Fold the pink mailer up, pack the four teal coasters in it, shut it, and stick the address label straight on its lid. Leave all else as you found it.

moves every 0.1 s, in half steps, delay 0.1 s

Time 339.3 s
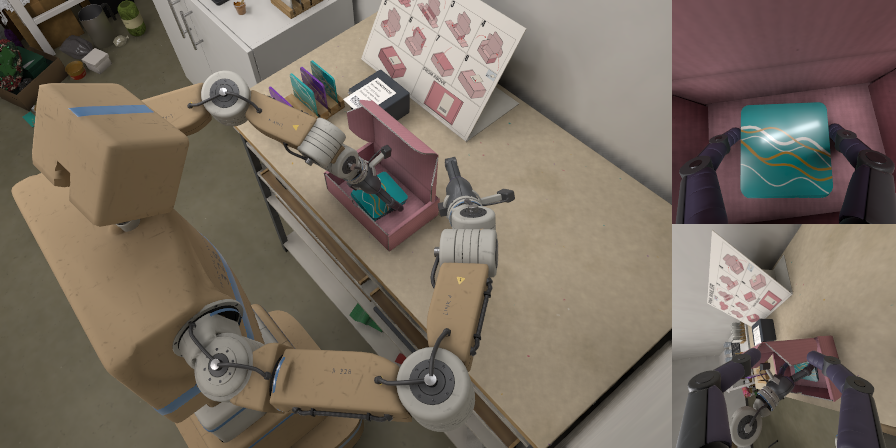C558 R533722408498558582517581444053t500465646i500535646e513682298 L500775443539588526555501416101t500560646i500442646e425691443

Lt500504500i500495500
Lt500501500
hold
hold
L494490497
L484456491500496500500
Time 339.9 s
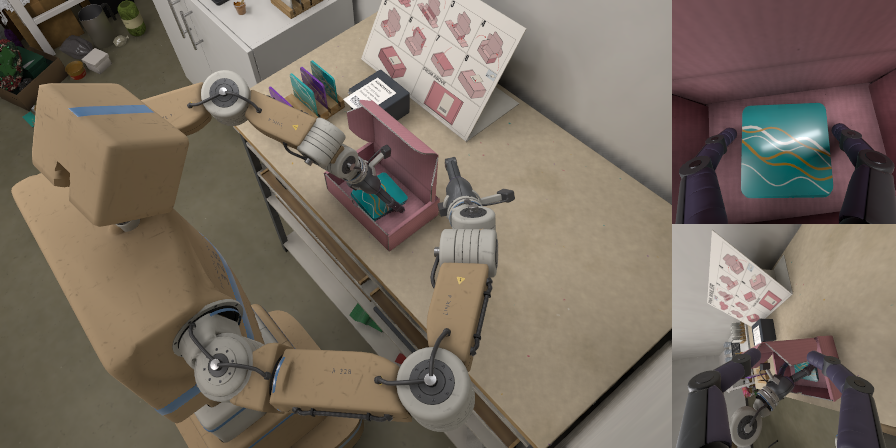C558 R533722408498558582517581444053t500465646i500535646e513682298 L500775443539588526555501416112t500564646i500436646e425691443

L468420485500494500500
L454404488500492500500
L442406499501492499500
L430418515501492499500e464432540
L421432531501492499500e454426542
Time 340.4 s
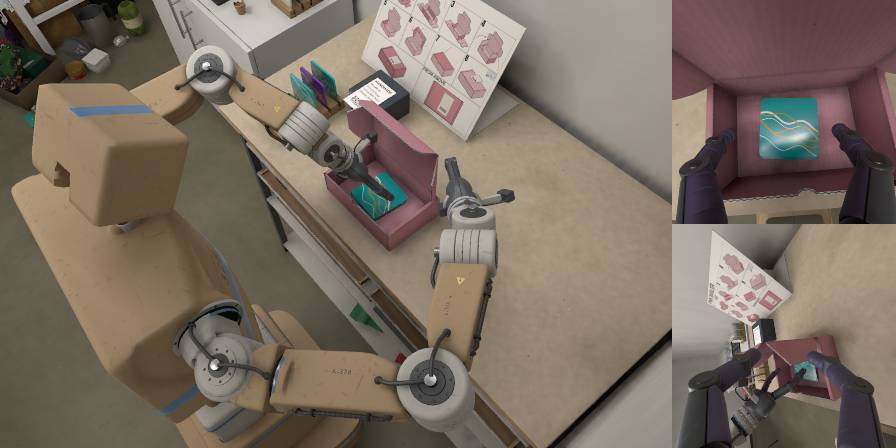C558 R533722408498557582517581444053t500465646i500535646e513682298 L492757441539588529559500419112t500564646i500436646e421678448

L419452551e445436553
L419470570e438458566
L424480582e433476574
L432486587500498500500t500501500i500499500
L441488592
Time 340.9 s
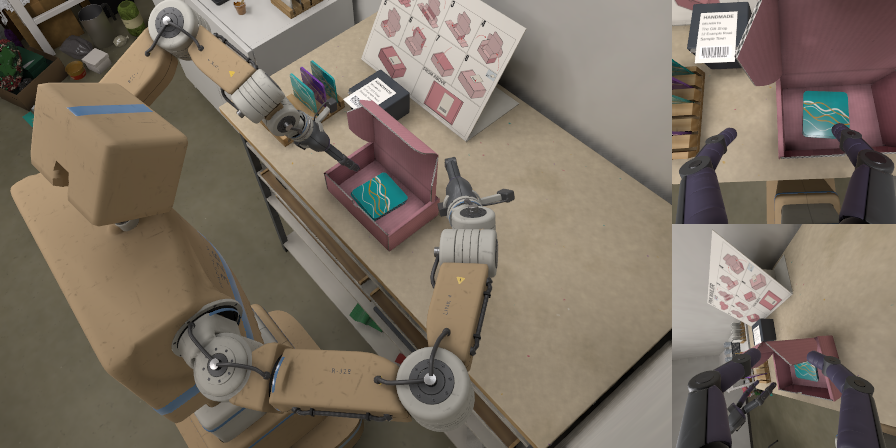C558 R533722408498558582517581444053t500465646i500535646e513682298 L472746455539587530561500421112t500564646i500436646e406663463

L446490596
L454494599
L460496601
L466496604
L465498605
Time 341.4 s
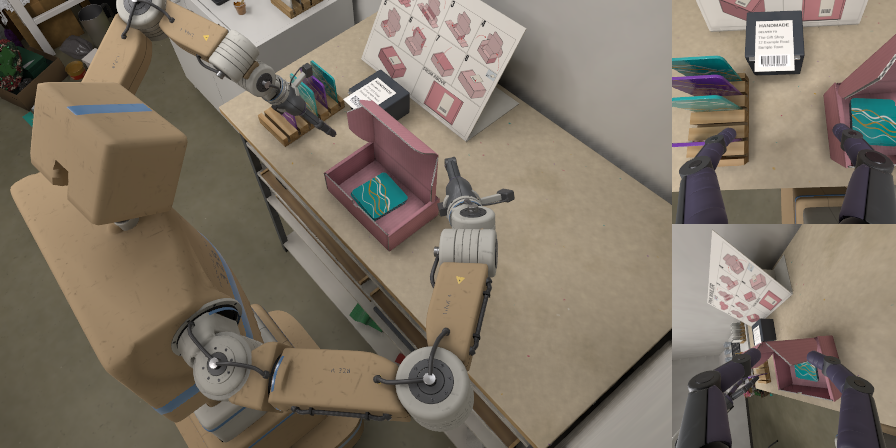C558 R533722408498558582517581444053t500465646i500535646e513682298 L460744480539587531562500421114t500566646i500435646e386665480

L467498602501498499500e450514525
L469496604
L472494606
L476498599500498500500
L485498562
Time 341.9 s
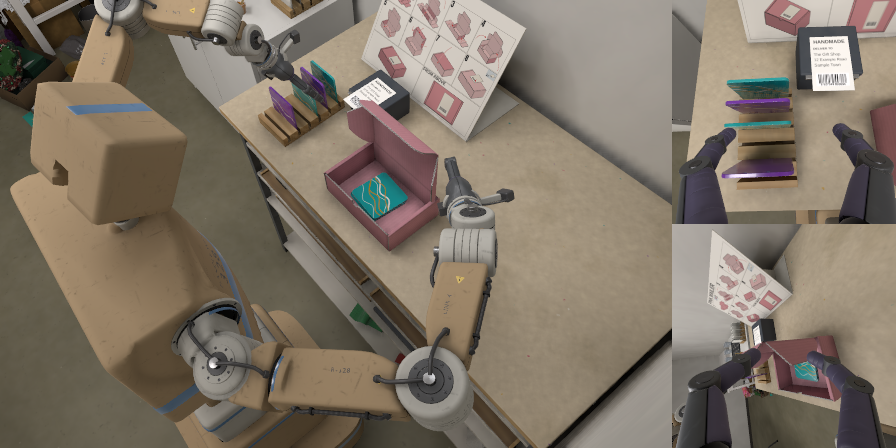C558 R533722408498558582517581444053t500465646i500535646e513682298 L452744508539587531563500422114t500566646i500435646e372669487

L493496520
hold
L498496496
hold
hold
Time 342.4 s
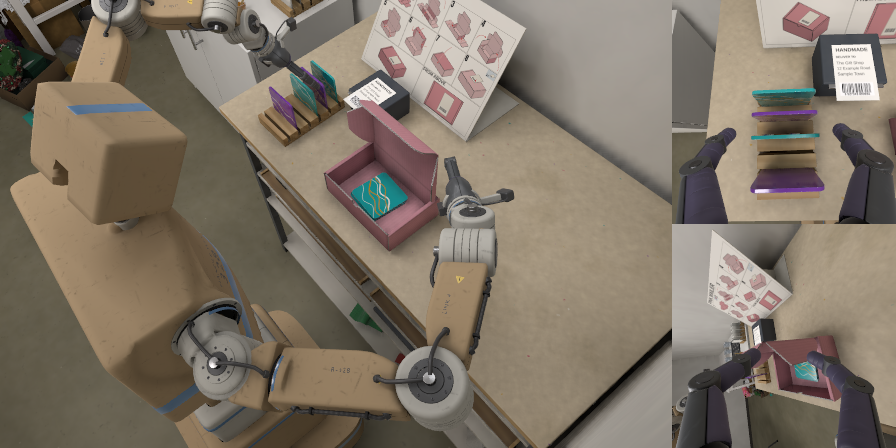C558 R533722409498558582517581443053t500465646i500535646e513682298 L450744516539587531563500422114t500566646i500435646e370670488

L494514495
L490528491t500499500i500501500
L490534493
L494532497
L499530499
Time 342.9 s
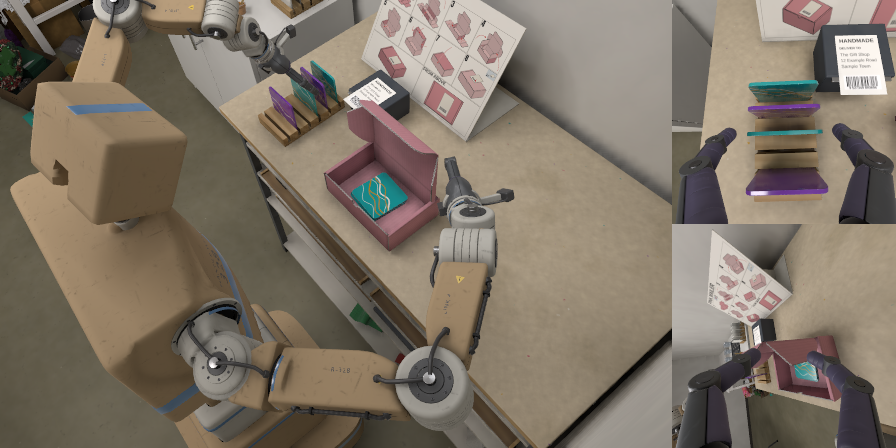C558 R533722409498558582517581443053t500465646i500535646e513682298 L449749515538587531563500423112t500565646i500436646e369673489

L499530499
L499530499
L497528497
L497516497
hold
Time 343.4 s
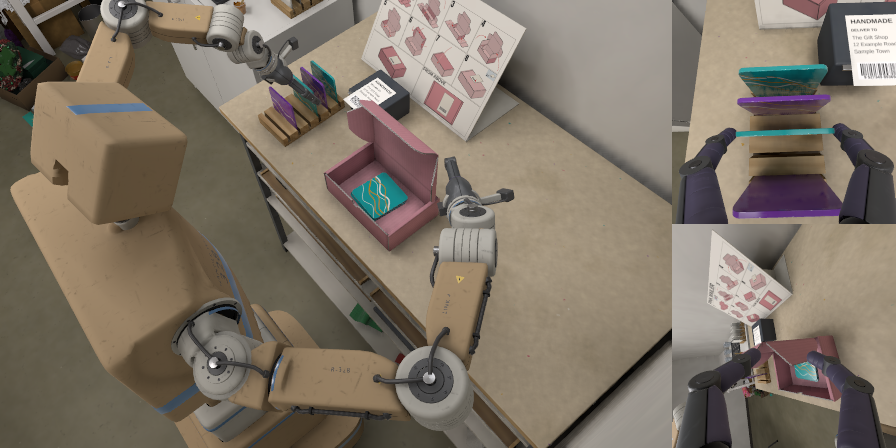C558 R533722409498558582517581443053t500465646i500535646e513682298 L449757515538587531563500423112t500565646i500436646e370677490

hold
Lt500495500i500505500
L499498499
Li500505500
Lt500498500i500505500
